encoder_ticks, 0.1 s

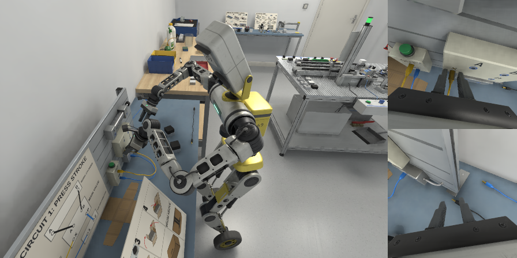R joints 87 77 -103 114 -106 39 14, 480 -293 109, 54 29 -79, 48 -88 0, 31. L joints 62 15 -65 98 -150 86 55, 544 -7 152, 64 -15 -75, -23 -97 0, 25. Torso joints 398. Base. Camera 374 718 834, -17 -76 -62, -98 20 2
3043,2928,879,3344,847,2494,2202,31,2755,2220,1309,3166,338,3024,2671,25,398,0,0,2048

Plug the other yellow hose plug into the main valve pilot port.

3043,2928,879,3344,847,2494,2203,31,2754,2220,1309,3165,336,3022,2672,27,398,0,0,2048
